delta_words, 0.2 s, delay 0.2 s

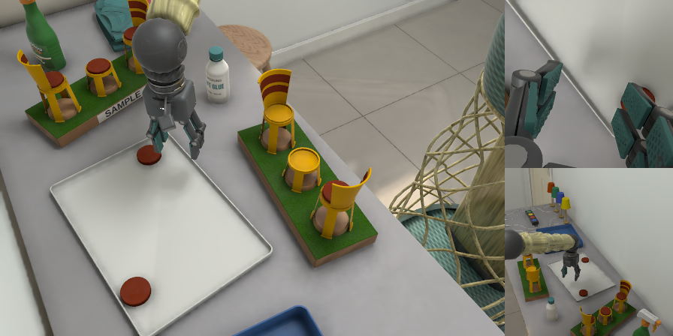R -145 695 648, 2 100 1, -97 1 24, 64. Base. Camera 797, 0 77 64, 100 0 0

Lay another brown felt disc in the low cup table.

R left 54 down 30 away 22 tipnear 1 ccw 29 B500500500
